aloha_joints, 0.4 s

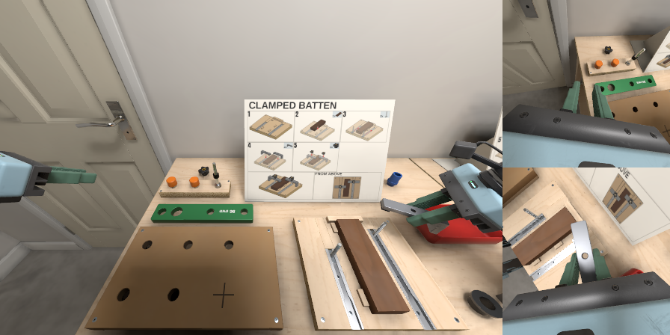R joints 112 88 -73 120 -71 74 -34, 429 -354 108, 20 43 -88, 91 -41 1, 25. L joints 106 91 -57 132 -94 62 25, 469 350 184, 66 -25 -71, -36 -93 0, 24. Torso joints 360. Base. Head 0 40. Camera 215 0 421, 77 0 -64, 0 -100 0
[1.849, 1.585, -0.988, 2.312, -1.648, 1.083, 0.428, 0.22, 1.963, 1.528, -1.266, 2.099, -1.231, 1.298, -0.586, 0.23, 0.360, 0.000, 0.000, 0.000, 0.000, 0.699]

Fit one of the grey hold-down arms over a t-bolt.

[1.847, 1.586, -0.991, 2.313, -1.650, 1.080, 0.427, 0.22, 1.996, 1.421, -1.321, 2.044, -1.164, 1.363, -0.831, 0.00, 0.361, 0.000, 0.000, 0.000, -0.001, 0.698]
